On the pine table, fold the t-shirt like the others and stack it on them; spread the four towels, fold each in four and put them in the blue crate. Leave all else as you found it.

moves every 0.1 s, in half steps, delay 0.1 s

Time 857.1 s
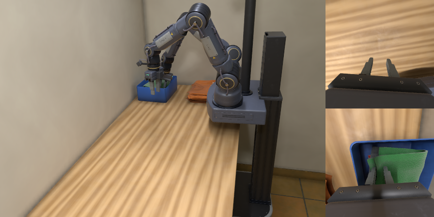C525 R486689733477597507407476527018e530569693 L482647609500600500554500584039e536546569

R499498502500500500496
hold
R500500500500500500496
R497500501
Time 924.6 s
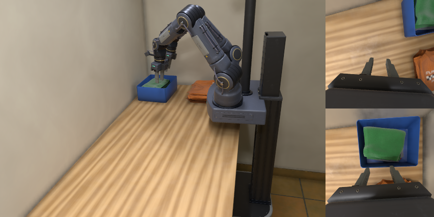C525 R500655732474596507528500596059e544556668 L486647651494599511559494581037e529548589

R523522472505500518500 L495496411493496496500
R522524474505500518500 L495496411492498497500
R522526474504500517500 L494496413492498497500
R520528472505500515505 L492496412493498496500
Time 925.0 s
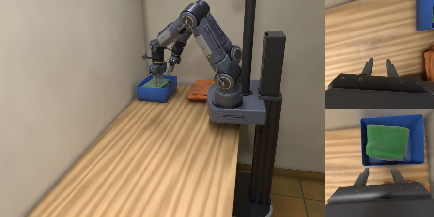C525 R503659727464593510528500596063e551550672 L485646635496600507557497582037e532546580

R519530474505500515500 L492496412493496496500
R519530474505500515500e506492535 L493498415493496496500
R519528479503500514500 L494498425
R514526483504500512500 L494498432495498497500
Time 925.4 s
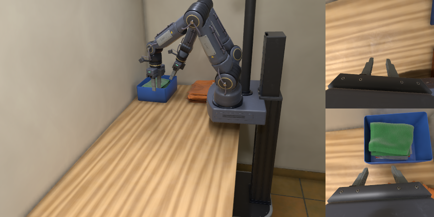C525 R507666722454588513528500596068e553548677 L483646617499600503555498583037e536545573

R508518488503500509500 L495498449
R505512492503500507503 L497498465496498500500
R503506495 L500498481
hold
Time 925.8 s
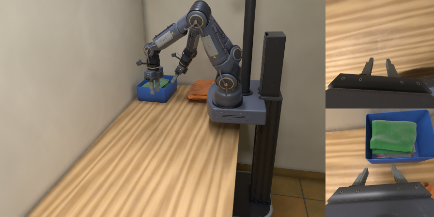C525 R508669719450585515528500596068e547553671 L482646608500600500555500584037e537545570

R502500501499500502500
R502498501
hold
hold
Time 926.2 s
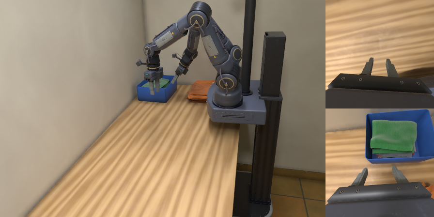C525 R508670719449585515528500596071e547553671 L482646607500600500554500584037e537545570

hold
hold
hold
R501500503 L501500503
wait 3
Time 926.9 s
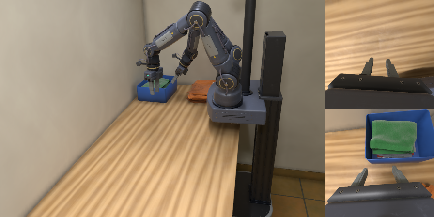C525 R508670720449585515528500596071e546553671 L481646608500600500555500584037e537545571

R495496504500502500497
R484492511499506497493 L503498499
R472488518499510494500
R464488522497512493489
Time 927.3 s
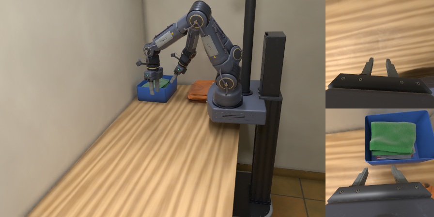C525 R505669721451586516531500595064e548551675 L481646607500600500554500584037e537545571

R459492526497514493500e514486559
R457496530497516493496e501498546
R456506528498516492500e472518513
R457520527497516491497e446540477
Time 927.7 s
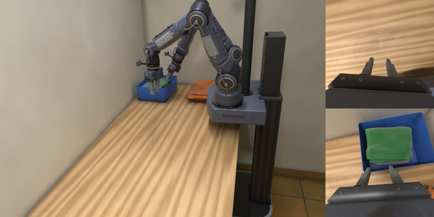C525 R496668727458589519541500591054e548551683 L481646608500600500554500584037e537545571

R465532518495514492500
R475536513496512495500
R485530509498510496500
R490524508
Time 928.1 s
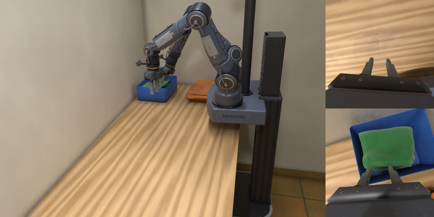C525 R490675730464591520549500587051e538560678 L481646607500600500554500584037e537545571

R495514504498504499500
hold
R503498499500500500500
hold
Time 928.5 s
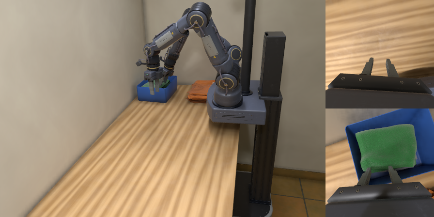C525 R489677731465591520550500586051e536562678 L481646607500600500554500584037e537545571

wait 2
R500502500
R499506502
R498510503
R495512504
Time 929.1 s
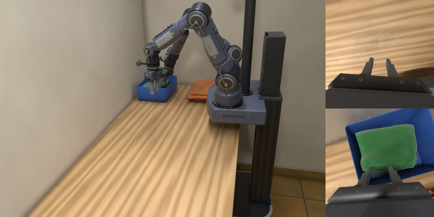C525 R488678731465591521550500586051e535563679 L481646607500600500554500584037e537545571

R494514506
R492516505
R494516506
R492516505
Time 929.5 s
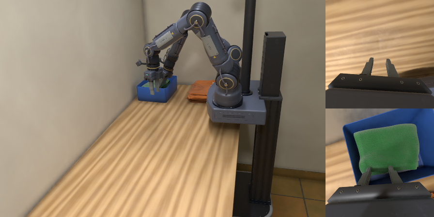C525 R487681732465591521550500586051e532565681 L481646607500600500554500584037e537545571

R492514505500500500497
R492516505500500500496
R495514504500500500509
R495512504
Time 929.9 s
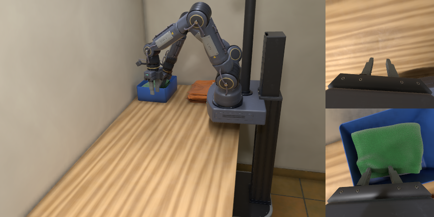C525 R485685733465591521550500586047e530568682 L481646607500600500554500584037e537545571

R496508502
R499506502
hold
R502500501
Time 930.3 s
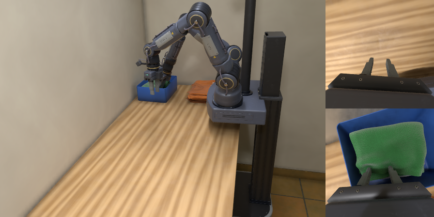C525 R484686734465591521550500586050e529569683 L481646607500600500554500584037e537545571

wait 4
R507496497
R513490494
R517478492
R519470493
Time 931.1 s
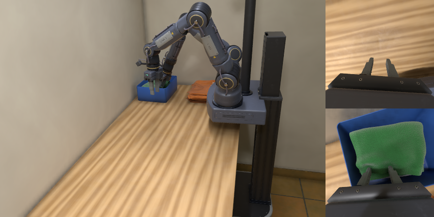C525 R485685733465591521550500586050e531567682 L481646607500600500554500584037e537545571

R517462492498498499500
R518458490496496495500
R518456490495494492500
R520456491497492491500
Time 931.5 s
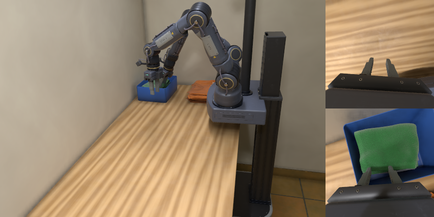C525 R489676731467593518548500588050e535562677 L481646607500600500554500584037e537545571

R518458490495492490500
R517458492495492490500
R517456492495490490500
R519456493495490490500
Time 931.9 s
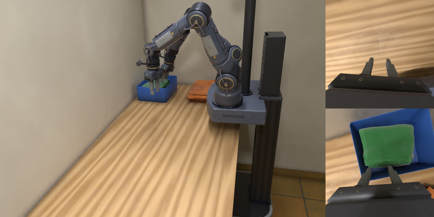C525 R492669729472595514543500590050e539560671 L481646607500600500554500584037e537545571

R517456492495490490500
R515456491495490490500
R514460490495490490500
R513468491495492490500
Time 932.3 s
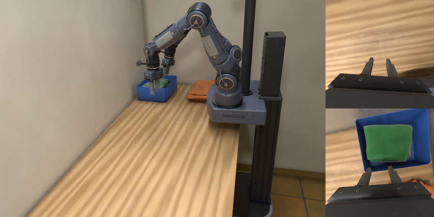C525 R495660728478597508537500593050e542557668 L481646607500600500554500584037e537545571

R510474495495494492500
R507482497498496496500
R504490498499498497500
R503496499
